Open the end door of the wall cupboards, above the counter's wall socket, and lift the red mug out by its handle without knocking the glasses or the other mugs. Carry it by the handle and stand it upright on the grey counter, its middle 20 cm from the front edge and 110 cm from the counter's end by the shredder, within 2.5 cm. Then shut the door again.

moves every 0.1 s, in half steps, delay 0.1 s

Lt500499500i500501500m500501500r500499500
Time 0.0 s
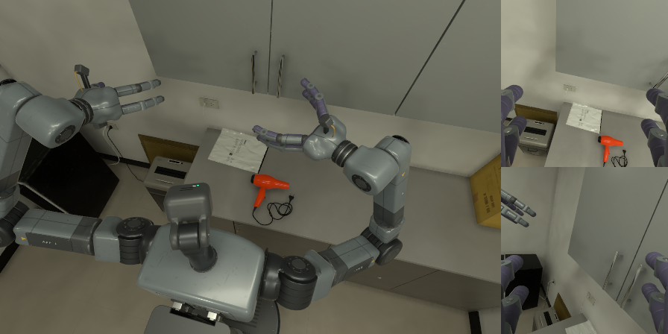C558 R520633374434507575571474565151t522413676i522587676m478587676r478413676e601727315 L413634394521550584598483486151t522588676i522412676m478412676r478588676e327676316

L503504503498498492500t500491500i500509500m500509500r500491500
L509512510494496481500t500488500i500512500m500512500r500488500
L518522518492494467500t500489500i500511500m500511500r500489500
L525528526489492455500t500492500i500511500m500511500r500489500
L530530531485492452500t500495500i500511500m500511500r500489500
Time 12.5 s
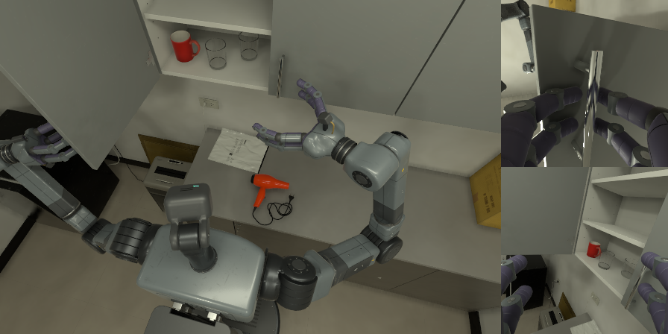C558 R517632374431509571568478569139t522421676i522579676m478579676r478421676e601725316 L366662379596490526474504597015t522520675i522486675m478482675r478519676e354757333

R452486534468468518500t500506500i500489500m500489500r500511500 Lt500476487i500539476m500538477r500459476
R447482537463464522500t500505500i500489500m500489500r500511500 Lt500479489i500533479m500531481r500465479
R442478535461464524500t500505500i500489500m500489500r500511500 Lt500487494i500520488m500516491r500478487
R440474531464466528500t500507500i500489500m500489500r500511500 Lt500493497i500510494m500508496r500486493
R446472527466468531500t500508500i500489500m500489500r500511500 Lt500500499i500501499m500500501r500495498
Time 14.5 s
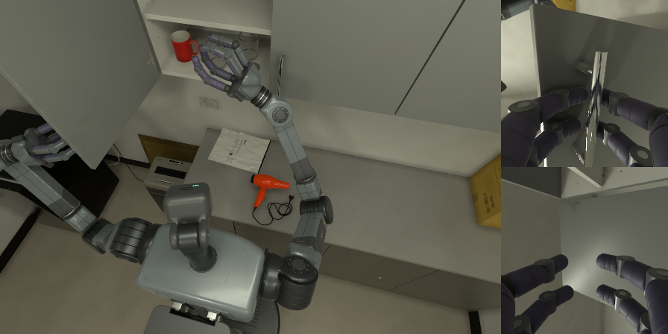C558 R467613411425441531443581516039t522469675i522528675m478528675r478472675e557741350 L366662379596489526474504597010t522522674i522493673m478485673r478513673e354757333

R473528542463500517500t500498500 Lt500473488i500533479m500535479r500465479
R476526537467498514500 Lt500477489i500531480m500531481r500468480
R476524530472498511500 Lt500484493i500523487m500523487r500475485
R479522527474500510500e592372487 Lt501491496i500514492m500515493r500483491
R486522529476500509500e567384486 Lt501497498i500506497m500506497r500492496
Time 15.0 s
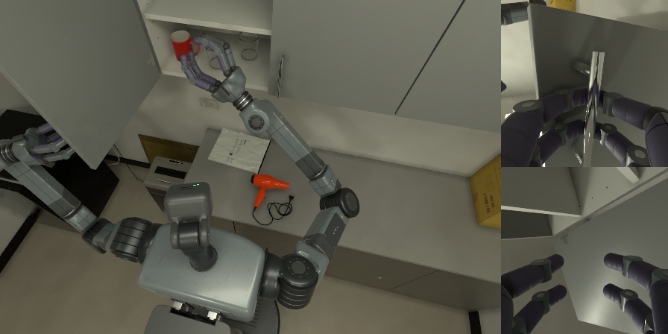C558 R459621423434443548431572490049t522465676i522534676m478534676r478466676e574725349 L366662379596490526474504597000t522514672i522501670m478493670r478506671e354757333

R485524534475500508500e536410493 Lt500504501i500497501m500497501r500501500
R479526536473500508500 Lt500509503i500489505m500489504r500509503
R465540548462500512500 Lr500508503
R455552560453502516500 Lt500499500i500499500m500502500r500497500
R449562566447506518500 Lt500483493i500519489m500523489r500477489
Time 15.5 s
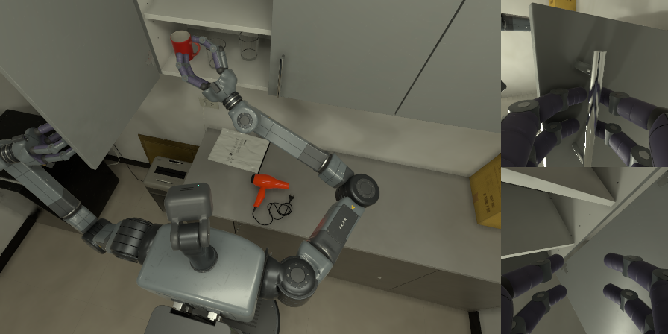C558 R453630435439452563424557470050t522465676i522534676m478534676r478466676e582702348 L366662379596490526474504597011t522523675i522492674m478484674r478514674e354758333

R446564569445508517500 Lt500472486i500534476m500537477r500463477
R444560563442512516500 Lt500478489i500530480m500530481r500469480
R446556556443516513500 Lt500486493i500520488m500520488r500477486
R447548545445520512500 Lt500493497i500512494m500512494r500486492
R448538535447524510500e418430527 Lt500499499i500503499m500503499r500494497
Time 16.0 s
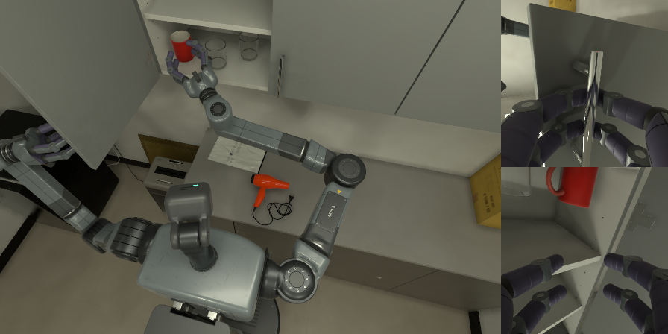C558 R440648454453483586413524457050t522465676i522534676m478534676r478466676e569686357 L366662379596490526474504597000t522514671i522501669m478493670r478506671e354757333

R453526523448528507500 Lt500506502i500495503m500494503r500503502
R457514511450532507500 Lt500509503i500489505m500489504r500509503
R462500499452536506500 Lr500508503
R467490489454536506500 Lt500493497i500507496m500509496r500490495
R473484481460532506500 Lt500478490i500526484m500529485r500471484
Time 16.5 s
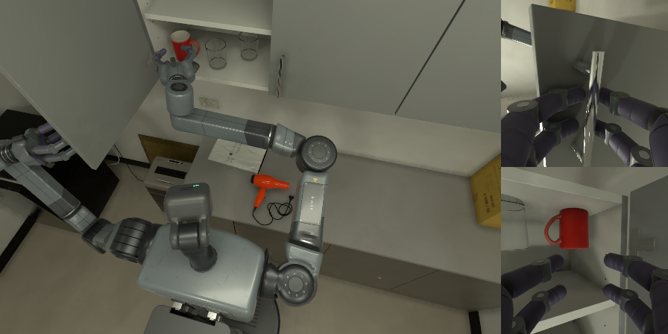C558 R431654459480522595402501480050t522465676i522534676m478534676r478466676e545670363 L366662379596489526474504597012t522523674i522492674m478484673r478514674e354758333

R482484481468526505500 Lt500473487i500534477m500536479r500464478
R490490486480514502500 Lt500483492i500524484m500525485r500472483
Lt500490496i500516492m500516492r500481490
R501498496 Lt500497499i500507497m500507497r500489495
R501496498501500502500 Lt500503501i500499501m500498501r500498499
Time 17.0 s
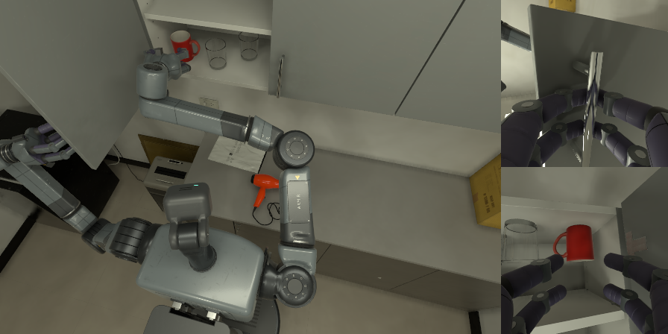C558 R428653457494541591400496496050t522465676i522534676m478534676r478466676e528662362 L366662379596490526474504597000t522514671i522500670m478494670r478507671e354757333

Lt500509503i500490505m500490504r500507503
Lt500509503i500489505m500490504r500508503
Lt500501500i500497501m500499500r500499500
Lt500484494i500518489m500520490r500480490
Lt500473487i500534477m500536479r500465478
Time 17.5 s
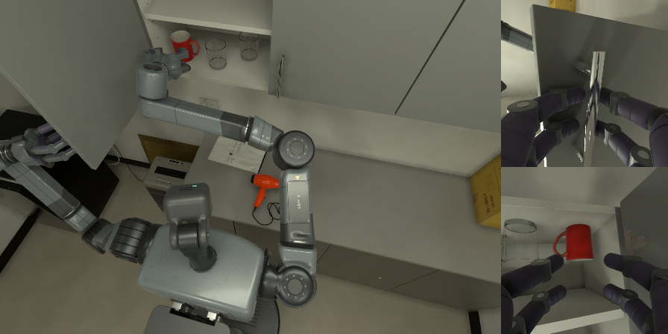C558 R427652456494541591400495496050t522465676i522534676m478534676r478466676e528662362 L365662379596489526474504597008t522521674i522493673m478487673r478511673e354757333

R502500499 Lt500477489i500531480r500468480
Lt500486493i500520488m500520489r500476486
R499498496 Lt500493497i500512495m500511495r500485493
Lt500499499i500503499m500503499r500494497
Lt500506502i500494503m500494503r500503501
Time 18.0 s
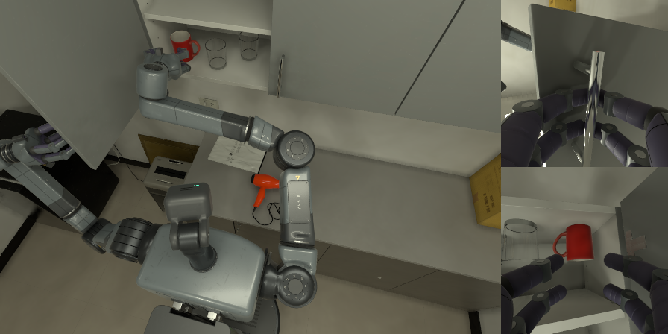C558 R428652456494541591400495496050t522465676i522534676m478534676r478466676e528662362 L366662379596490526474504597000t522514672i522501670m478494670r478507671e354757333

Lt500509503i500489505m500489504r500508503
hold
Lt500494498i500505497m500508497r500491497
Lt500479491i500525485m500527486r500472485
Lt500472487i500534477m500536478r500463477
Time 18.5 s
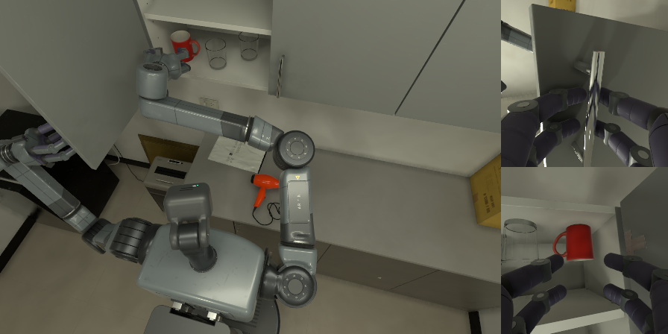C558 R428652456494541591400495496050t522465676i522534676m478534676r478466676e528662362 L366662379596489526474504597003t522518673i522496672m478490672r478509672e354757333

Lt500482491i500525483m500526484r500472482
Lt500489495i500517491m500517491r500480489
Lt500496498i500508496m500509496r500489494
Lt500503500i500500501m500500501r500498499
Lt500509503i500491505m500491504r500507503
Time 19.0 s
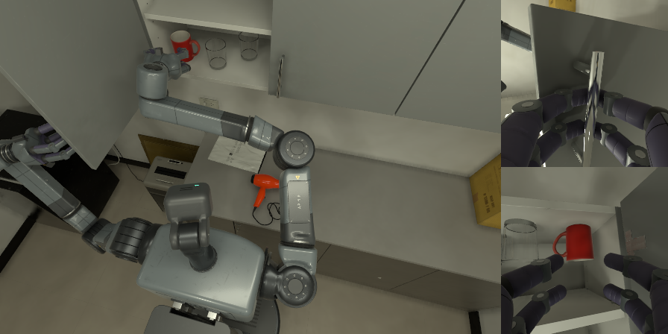C558 R428652456494541591400495496050t522465676i522534676m478534676r478466676e528662362 L366662379596490526474504597000t522515672i522500670m478493670r478507671e354757333

Lt500509503i500489505m500489504r500508503
Lt500503501i500495502m500495501r500504501
Lt500487495i500514491m500516492r500484492
Lt500474489i500531480m500533481r500467481
Lt500475488i500533478m500533480r500466479
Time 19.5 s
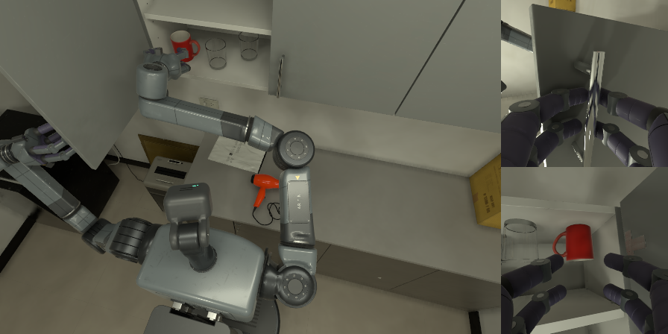C558 R428652456494541591400495496050t522465676i522534676m478534676r478466676e528662362 L366662379596489526474504597000t522515672i522499670m478492670r478508671e354757333

Lt500484492i500523486m500523487r500473484
Lt500491495i500515492m500515492r500482490
Lt500497498i500506497m500507497r500491496
Lt500503501i500498501m500498501r500499500
Lt500509503i500489505m500489505r500509504
Li500489505
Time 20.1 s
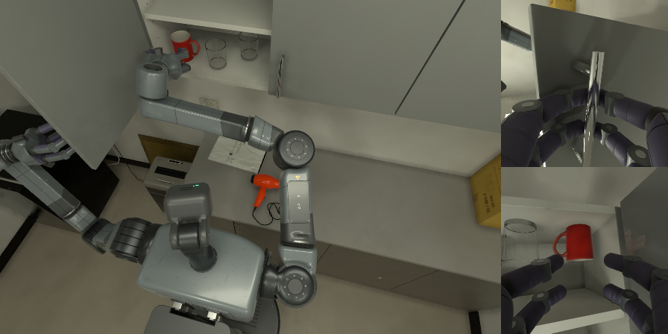C558 R428652456494541591400495496050t522465676i522534676m478534676r478466676e528662362 L366662379596490526474504597000t522516672i522500669m478492670r478507671e354757333

Lt500499500i500499501m500501500r500498499
Lt500483493i500520489m500523489r500477488
Lt500472487i500535477m500537478r500463477
Lt500479489i500530480m500530481r500469480
Lt500487494i500519488m500520489r500478487
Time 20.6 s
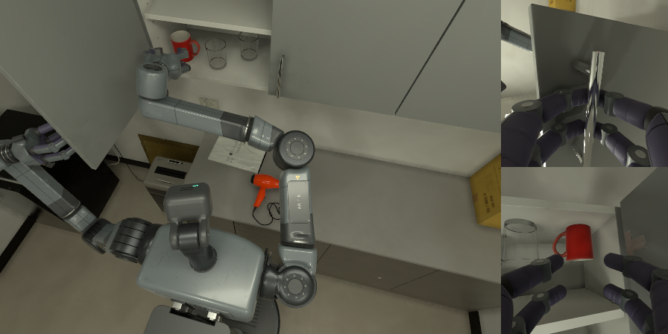C558 R428652456494541591400495496050t522465676i522534676m478534676r478466676e528662362 L366662379596490526474504597000t522514671i522500669m478494670r478507671e354757333

Lt500494497i500511494m500511494r500486493
Lt500501500i500502499m500502499r500495498
Lt500507502i500493503m500493503r500504502
Lt500509503i500489505m500489504r500509503
Lm500491503r500508503
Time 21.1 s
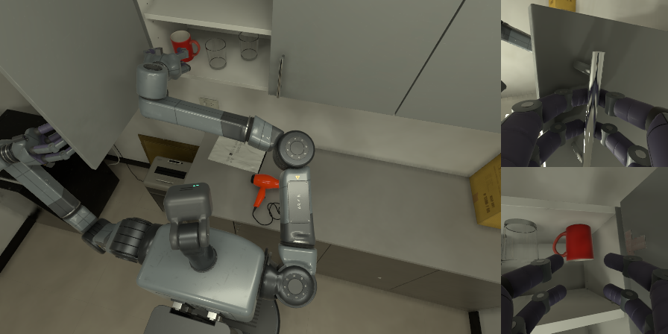C558 R428652456494541591400495496050t522465676i522534676m478534676r478466676e528662362 L366662379596490526474504597000t522517672i522499670m478491671r478508672e354757333

Lt500491497i500509495m500512495r500488495
Lt500477490i500528482m500531483r500469483
Lt500473487i500533477m500536478r500464477
Lt500484492i500523486m500524486r500473484
Lt500491496i500515492m500515492r500482490
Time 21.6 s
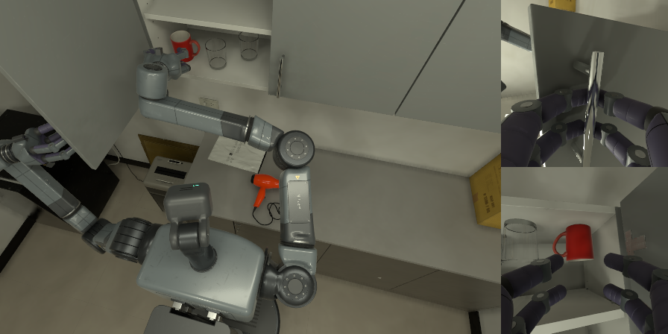C558 R428652456494541591400495496050t522465676i522534676m478534676r478466676e528662362 L366662379596490526474504597000t522513671i522501668m478494670r478507671e354757333

Lt500498499i500506498m500507497r500491496
Lt500504501i500498502m500498501r500499500
Lt500510503i500489505m500489504r500508503
Li500489505r500508503
Lt500499500i500498500m500501500r500498499
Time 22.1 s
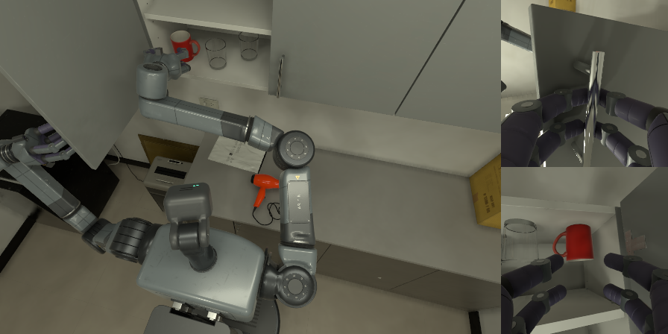C558 R428652456494541591400495496050t522465676i522534676m478534676r478466676e528662362 L366662379596490526474504597001t522519673i522498671m478490671r478509672e354757333

Lt500483493i500520488m500522489r500478488
Lt500472486i500535476m500537478r500463477
Lt500478490i500530481m500530482r500469481
Lt500487495i500519490m500519490r500478488
Lt500493498i500510496m500511495r500486494
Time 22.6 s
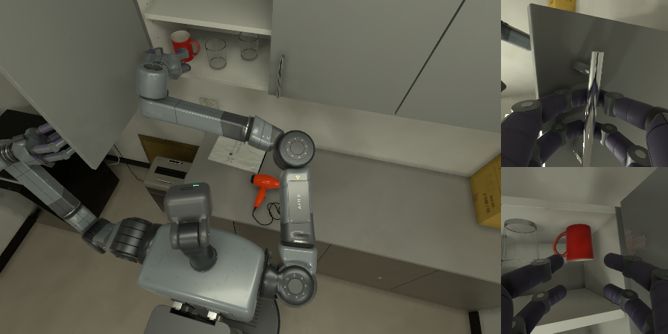C558 R428652457494541591400495496050t522465676i522534676m478534676r478466676e528662362 L366662380596490526474504597000t522514671i522501668m478494669r478506670e354757333

Lt500500499i500502499m500502499r500495498
Lt500506502i500493503m500494503r500504502
Lt500509503i500489505m500489504r500508503
hold
Lt500491497i500509495m500511495r500488495
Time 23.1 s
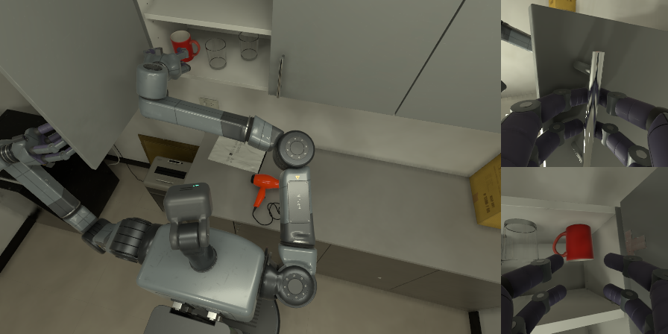C558 R428652456494541591400495496050t522465676i522534676m478534676r478466676e528662362 L366662379596490526474504597005t522520674i522496672m478488672r478510673e354757333

Lt500477489i500528482m500531483r500470482
Lt500473486i500533477m500536478r500464477
Lt500484492i500523486m500524486r500473484
Lt500491496i500515493m500515493r500482491
R500498500502500499500t500495500i500505500m500505500r500495500 Lt500497499i500506498m500507498r500491496
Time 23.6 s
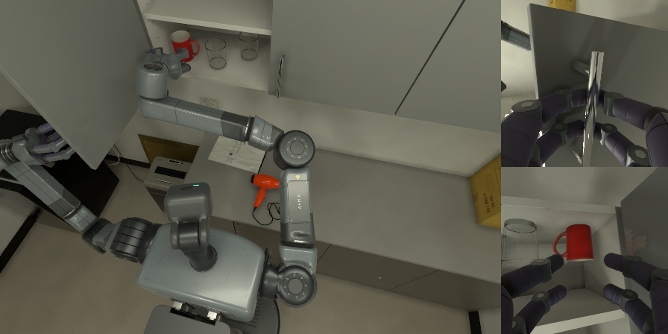C558 R428652457494541591400495496050t522465676i522534676m478534676r478466676e528662362 L366662380596490526474504597000t522514671i522501668m478494669r478506670e354757333

R500498515504502501500t500487500i500514500m500514500r500486500 Lt500503501i500497502m500498501r500499500
R500498534509502503500t500484500i500517500m500517500r500483500 Lt500509503i500489505m500489504r500508503
R499500551514504506500t500488500e490508503 Li500489505r500508503
R498498563519504509500r500493500e487510504 Lt500499500i500501500m500501500r500497499
R501496566519504509500 Lt500483493i500520488m500523489r500477488
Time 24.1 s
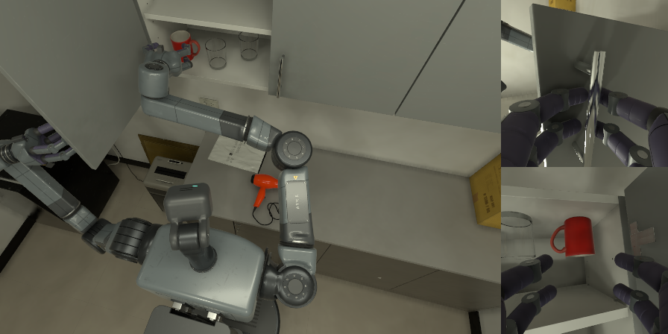C558 R428652463495535594400493497080t522450676i522549676m478549676r478451676e526663363 L366662379596490526474504597010t522522674i522493673m478485673r478512673e354757333

R505498565519504509500 Lt500472486i500534476m500537478r500463477
R508496562517506509500 Lt500479489i500529480m500530481r500469480
R512494559516508510500 Lt500487494i500519489m500520489r500478487
R514492552514508510500 Lt500494497i500510495m500511494r500487493
R515494548512508511500 Lt500501500i500502500m500503499r500495498
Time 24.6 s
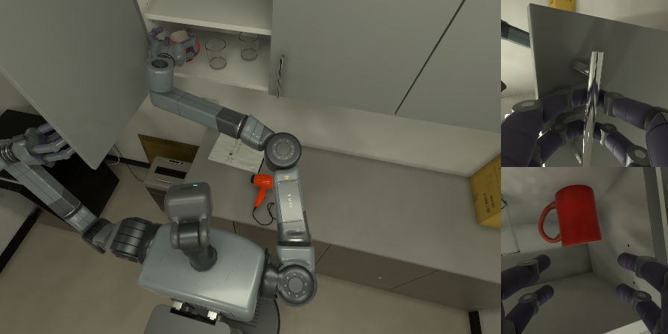C558 R429650482498519598401484501084t522448676i522552676m478552676r478448676e519668364 L366662380596490526474504597000t522514671i522501669m478493670r478506671e354757333

R514498546512504511500e482512503 Lt500507502i500493504m500494503r500504502
R511502543510502512500e484514503 Lt500509503i500489505m500489504r500508503
R508504539510500512500e484514503
R506506534507500510500 Lt500491497i500509495m500511495r500488495
R506510525506500506500 Lt500477490i500527482m500531483r500470483
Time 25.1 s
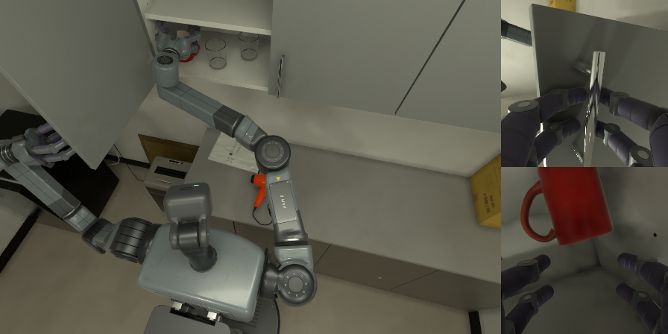C558 R432650495501510600404474504084t522448676i522552676m478552676r478448676e513672365 L366662379596490526474504597012t522523674i522492674m478484673r478513673e354757333

R506514521504500505500 Lt500473487i500533477m500536478r500465478
R506518521502500506500 Lt500484492i500523485m500524486r500474484
R505518515502500506500 Lt500491496i500514492m500515492r500482490
R501520502499498511500 Lt500497499i500506498m500507497r500491496
R497522490492496515500 Lt500504501i500497502m500498501r500499500
